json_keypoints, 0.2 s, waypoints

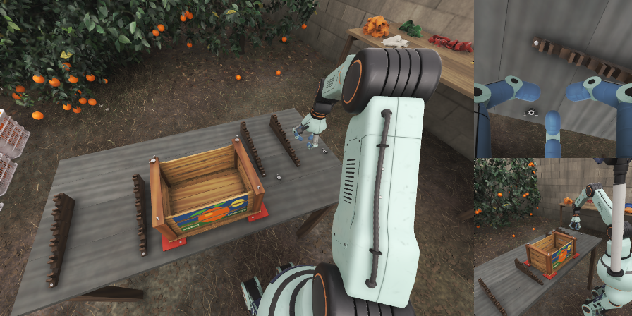R 485 -286 115, 0 1 -100, 98 -19 0, 32, tips 0 -24 133, 21 12 133, -21 12 133. Base. Head -18 52. Camera 44 186 721, 59 -20 -79, -32 -95 0
{"arm": {"points": [484.4, -287.5, 234.6, 459.2, -281.2, 114.6, 510.3, -291.4, 114.6], "thumb": [0.0, -23.9, 132.7], "index": [20.7, 12.1, 132.7], "middle": [-21.1, 12.2, 133.1]}, "base": [0.0, 0.0, 0.000], "head": [-0.322, 0.905]}

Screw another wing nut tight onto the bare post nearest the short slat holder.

{"arm": {"points": [479.0, -343.7, 209.5, 453.9, -338.0, 89.4, 504.9, -349.5, 89.7], "thumb": [0.0, -23.9, 132.6], "index": [20.7, 12.3, 132.6], "middle": [-21.2, 12.3, 133.1]}, "base": [0.2, -0.1, 0.000], "head": [-0.321, 0.905]}
